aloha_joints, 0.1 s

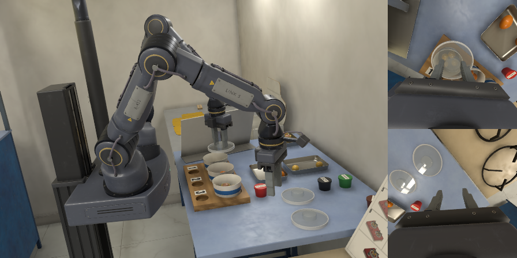R joints 12 32 2 89 -25 57 33, 502 -318 991, 0 1 -100, -50 -86 -1, 49. L joints -37 29 -30 119 -9 38 57, 384 154 969, 1 0 -100, 65 -76 1, 40. Torso joints 576. Base. Camera 329 -1271 1472, -3 96 -29, 99 0 -11
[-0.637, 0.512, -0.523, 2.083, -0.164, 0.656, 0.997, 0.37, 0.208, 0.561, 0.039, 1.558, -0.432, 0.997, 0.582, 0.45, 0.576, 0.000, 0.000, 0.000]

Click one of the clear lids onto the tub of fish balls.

[-0.707, 0.463, -0.542, 2.159, -0.185, 0.652, 1.056, 0.32, 0.208, 0.562, 0.039, 1.557, -0.432, 0.997, 0.582, 0.45, 0.576, 0.000, 0.000, 0.000]
